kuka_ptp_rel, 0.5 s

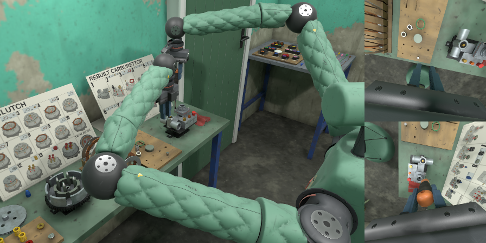R joints 141 23 -134 84 137 -81 107, 826 -130 1114, 0 0 -100, 93 38 0, 32. L joints 104 32 -82 101 -76 102 -109, 732 45 1027, 0 0 -100, 0 -100 0, 21. Torso joints 452. Base. Camera 49 835 1626, 52 -68 -52, -79 -61 2

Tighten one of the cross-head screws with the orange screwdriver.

R: PTP_REL {A1 -4.42, A2 3.66, A3 9.09, A4 -0.40, A5 -6.56, A6 -5.08, A7 -21.91}
R: GRIP(0.0)
L: PTP_REL {A1 0.03, A2 0.08, A3 0.03, A4 0.21, A5 0.01, A6 -0.03, A7 0.13}
